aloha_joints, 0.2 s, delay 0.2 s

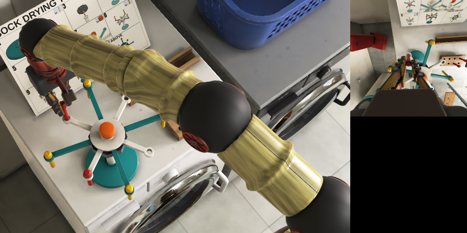R joints -3 36 23 58 0 62 17, 768 33 310, -1 0 -100, -26 -97 0, 16. Torso joints 411. Base. Camera 253 343 1496, 22 -35 -91, -78 -62 5
[-0.044, 0.636, 0.410, 1.010, 0.000, 1.087, 0.304, 0.12, 0.411, 0.000, 0.000, 0.000]

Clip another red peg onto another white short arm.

[-0.044, 0.638, 0.414, 1.012, 0.000, 1.078, 0.304, 0.09, 0.411, 0.000, 0.000, 0.000]
